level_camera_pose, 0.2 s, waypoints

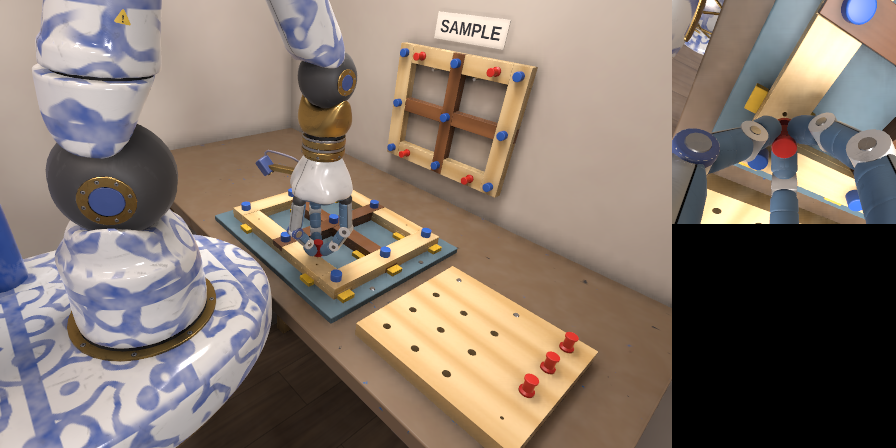R -6 356 534, -1 100 -1, 76 1 65, 7, tips 0 -11 147, 10 6 147, -10 6 147. Base. Camera 1276, 3 51 86, 100 -6 0
R499589384499600499576501565007t500500500i500500500m500500500 B500500500

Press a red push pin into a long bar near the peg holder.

R498591384499600500576501565000t500511494i487493492m514491491
